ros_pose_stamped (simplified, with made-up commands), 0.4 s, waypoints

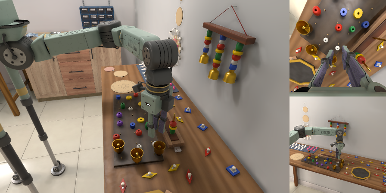R 685 -349 82, 0 0 -100, 78 63 0, 25. Base. Camera 564 -737 468, 18 82 -54, 98 -21 1
pose: {position: {x: 0.6848, y: -0.3487, z: 0.0815}, orientation: {x: 0.430, y: 0.903, z: 0.000, w: 0.000}}
gripper: {position: 0.0248}
base: {forward: 0.0000, left: 0.0000, turn_left: 0.000}

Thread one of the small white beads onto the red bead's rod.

pose: {position: {x: 0.6862, y: -0.3524, z: 0.0288}, orientation: {x: 0.465, y: 0.885, z: 0.000, w: 0.000}}
base: {forward: -0.0001, left: -0.0002, turn_left: 0.000}
